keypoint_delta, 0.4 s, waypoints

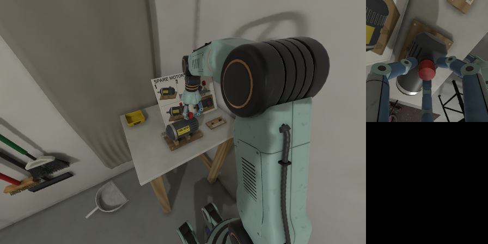R 39 417 504, 0 100 -1, 46 -1 -89, 39, tips 0 -28 146, 24 14 146, -24 14 147. Base. Head -32 43. Camera 558, 0 68 73, 100 0 0

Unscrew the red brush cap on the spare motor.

R498500500507500491498500509t500504500i496498500m506497500 B500500500
